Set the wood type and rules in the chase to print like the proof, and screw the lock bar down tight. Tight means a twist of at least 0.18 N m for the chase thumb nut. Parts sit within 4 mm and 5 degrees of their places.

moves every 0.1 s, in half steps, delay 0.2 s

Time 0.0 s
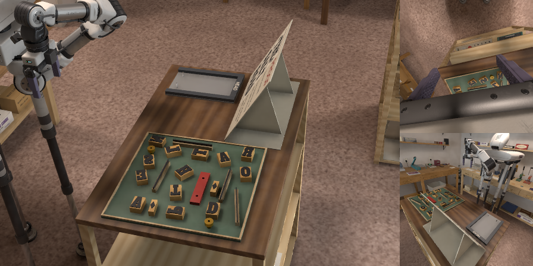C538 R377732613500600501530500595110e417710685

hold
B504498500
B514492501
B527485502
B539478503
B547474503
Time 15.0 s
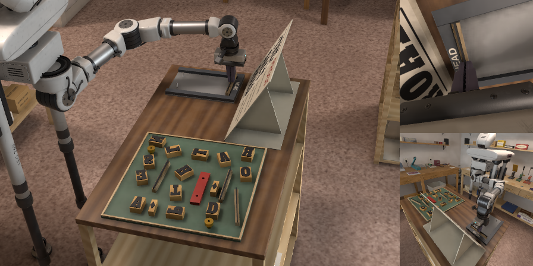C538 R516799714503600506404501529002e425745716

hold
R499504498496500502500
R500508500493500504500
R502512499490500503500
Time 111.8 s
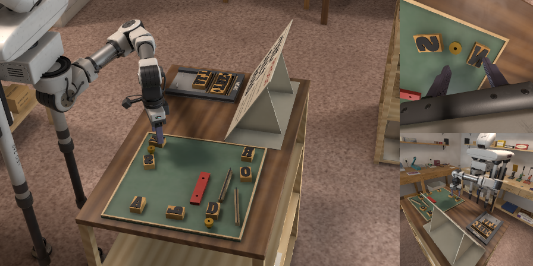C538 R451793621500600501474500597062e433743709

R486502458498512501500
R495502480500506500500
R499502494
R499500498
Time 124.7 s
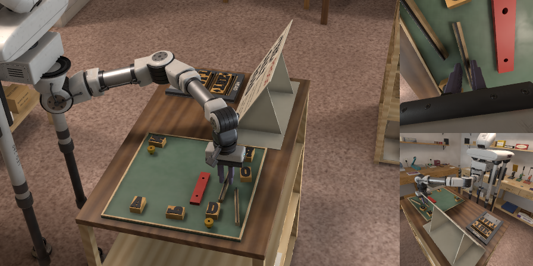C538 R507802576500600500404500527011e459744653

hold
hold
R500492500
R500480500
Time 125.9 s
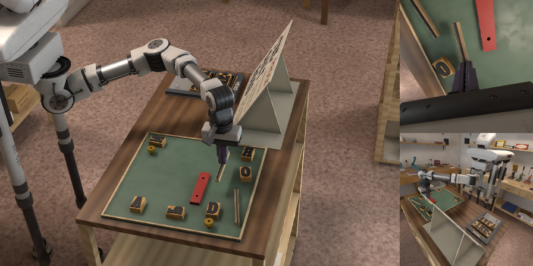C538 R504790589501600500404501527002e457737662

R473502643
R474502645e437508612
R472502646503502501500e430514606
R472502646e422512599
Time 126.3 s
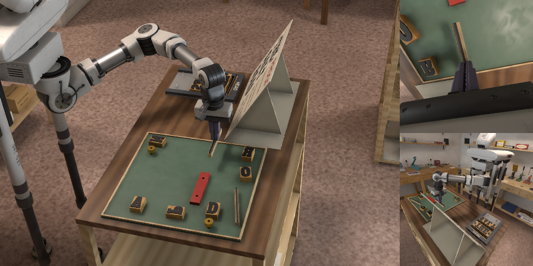C538 R499789618501600499404501527002e447736688

R472502646e417506589
R472500646
R472500646
R474500645
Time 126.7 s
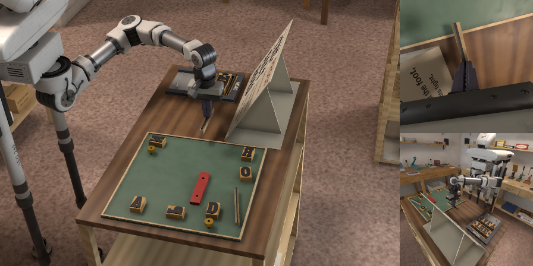C538 R493790646501600500404501528002e430739710

R473502643
R473502643
R473504643
R473508643
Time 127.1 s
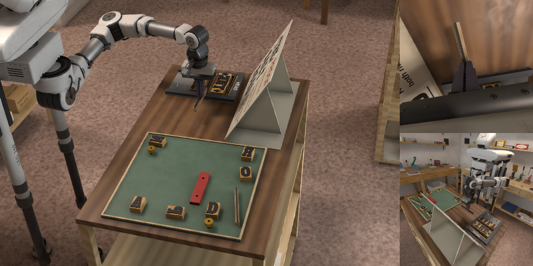C538 R486790680500600500404500528002e411741724

R473512639
R475514629502502499500
R480514604
R486512579
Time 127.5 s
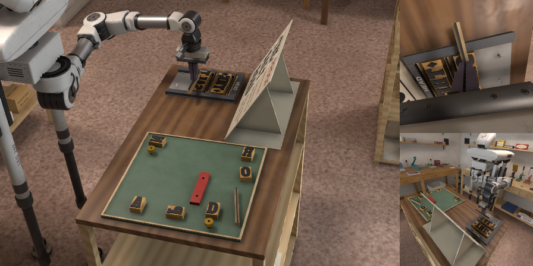C538 R481792711500600499404500528002e395744730

R492510547
R497508521
R499504507
hold
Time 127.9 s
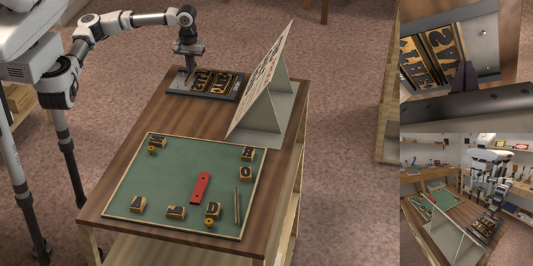C538 R478794725500600500404500529002e389746732

hold
hold
R501504497503500501500
R501510497506500499500
R499514498508500498500
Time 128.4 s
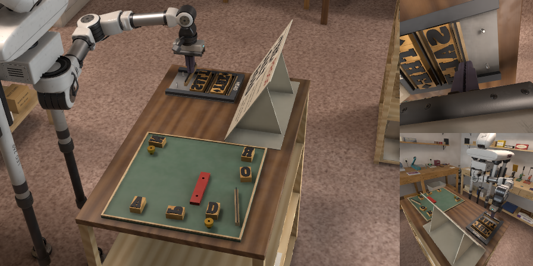C538 R478795725500600500404500529002e388747732

R497516499508500498500
R500514500
R502512499502500499500
R501506497
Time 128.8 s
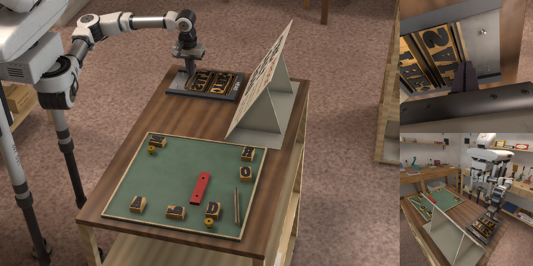C538 R477798725501600506404500529002e388747732

R498502496
R498500496
R499502498
R500506500496500502500
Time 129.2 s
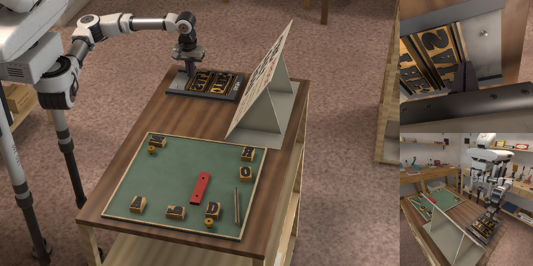C538 R477799725502600506404500529002e388747733

R500508500492500502500
R500510500492500502500
R501512502492500502500
R501510502
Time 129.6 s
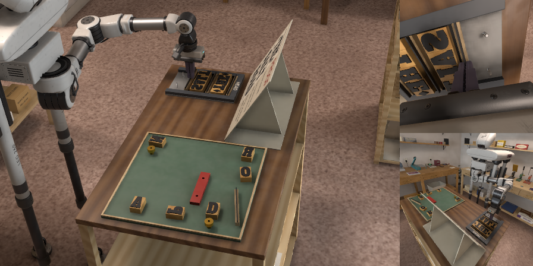C538 R477800724501600503404500529002e388748733

R501508502
hold
R500504500
hold
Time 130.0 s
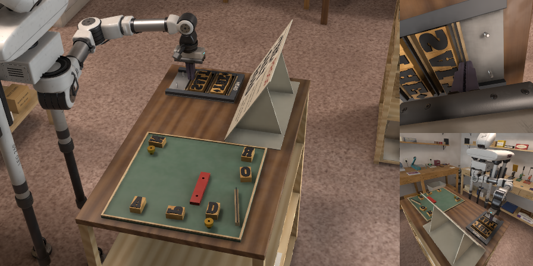C538 R478802725500600500404500529002e388750733

hold
hold
R500502500501500502510
R500502500501500502507
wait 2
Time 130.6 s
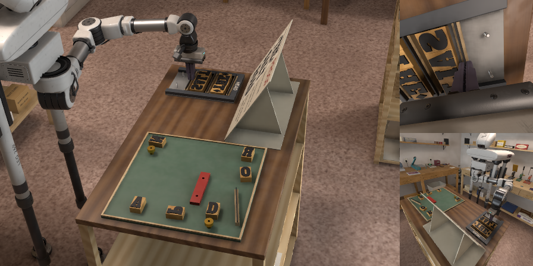C538 R478802725500600500404500529002e388750733

hold
hold
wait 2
R497494495
R496490491
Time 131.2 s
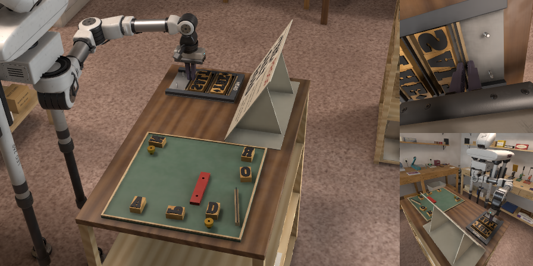C538 R478802725499600500404499529008e389750733

R495488494
R493490499
R490492503
R484496504
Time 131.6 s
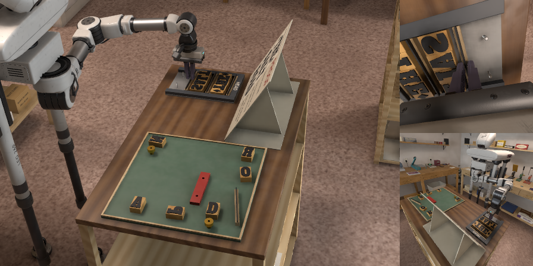C538 R477800724499600500404499529008e388749733

R480500505
R479506506
R485514505
R493520504
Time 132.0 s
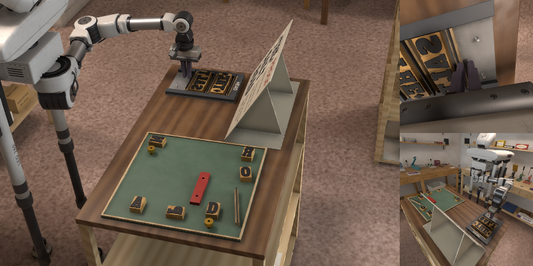C538 R473800725499600500404499529008e385749733

R500520500
R504516498
R506510499
R506504499
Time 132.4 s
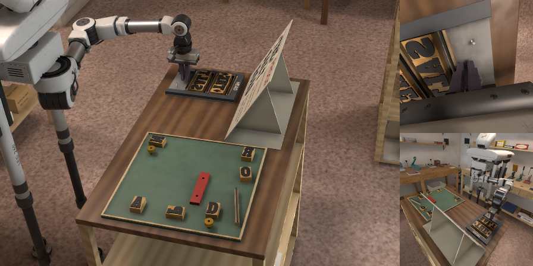C538 R472804725499600500404499529008e383751734

R510500497
R515500495
R521500494
R523500493
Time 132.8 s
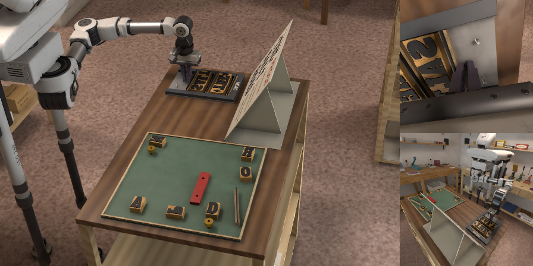C538 R474804724499600500404499529008e384751734

R523500493
R523500493
R523500493
R519500493
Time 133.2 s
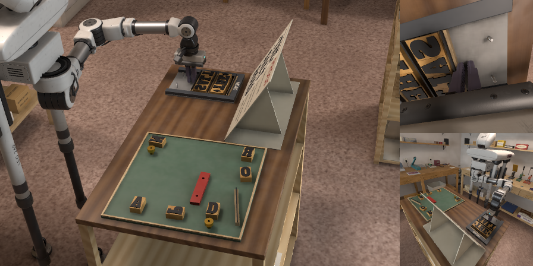C538 R478805723499600500404499529008e389751733

R513500496
hold
R500500500
R495500503
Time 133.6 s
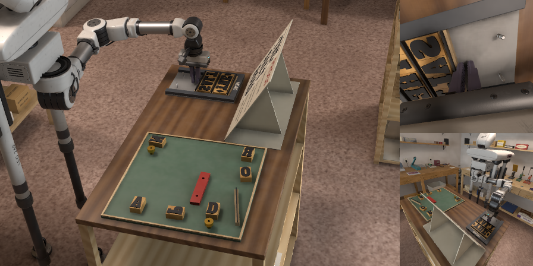C538 R482805722499600500404499529008e393751732

hold
hold
hold
R499496498
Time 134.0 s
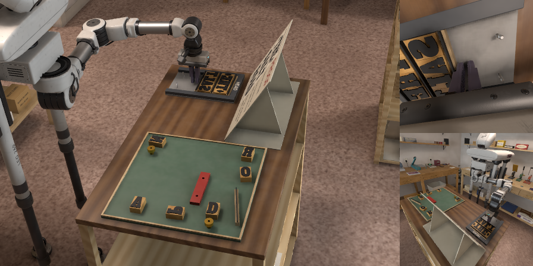C538 R481805722499600500404499529008e392751732

R497492499
R498486501
R500480500
R501470493
R501462484500504500540
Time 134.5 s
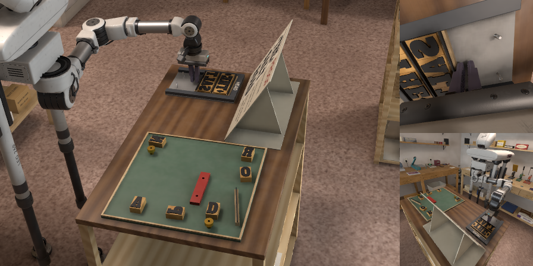C538 R481803722499600500404499529008e392750732

R502460459500510500540
R506464432500516500540
R508480400500524500540
R510492377500530500540
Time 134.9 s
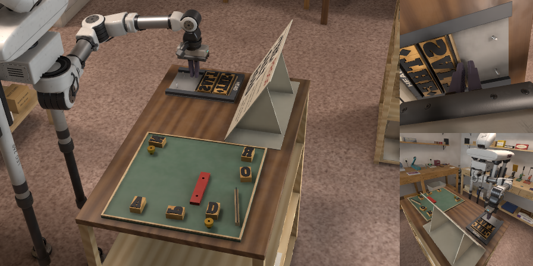C538 R481795718499600500405499532008e393746731

R512498360500534500540
R512500355500534500500
R512500353500534500500
R512500353498536501500
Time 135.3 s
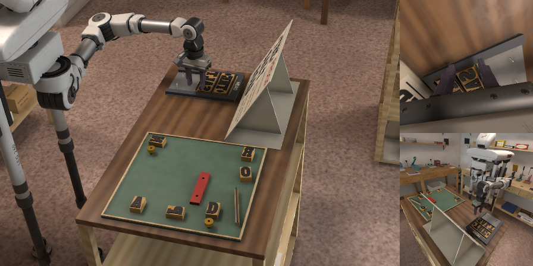C538 R484792693500600500414499551051e402744728

R513500352498536501500
R513500352497536499500
R511500352499536498500
R510500354500534500500
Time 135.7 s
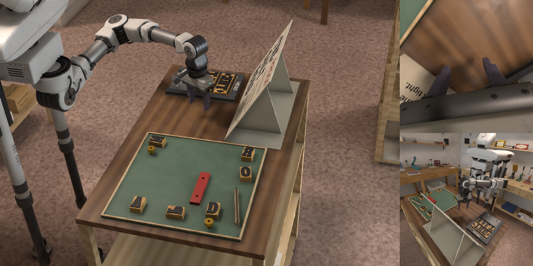C538 R486792661499600501431499572062e419743719

R512500353500534500500
R513500352498536501500
R512500353497536499500
R512500353499534498500
